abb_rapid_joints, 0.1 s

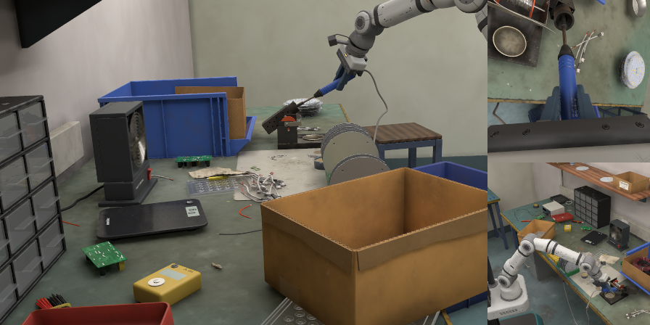R joints 36 30 77 6 39 -77, 648 -417 933, 48 -28 -83, 47 -72 51, 22. Torso joints 296. Camera 250 1390 1201, 36 -89 -27, -93 -36 -5
MoveAbsJ [36.4,30.0,77.4,5.6,39.2,-77.2], vmax, fine, tool0;
g_MoveTo 21.7;
Set_torso [295.5];

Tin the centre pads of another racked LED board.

MoveAbsJ [38.8,26.9,79.9,7.4,40.3,-80.5], vmax, fine, tool0;
g_MoveTo 0.8;
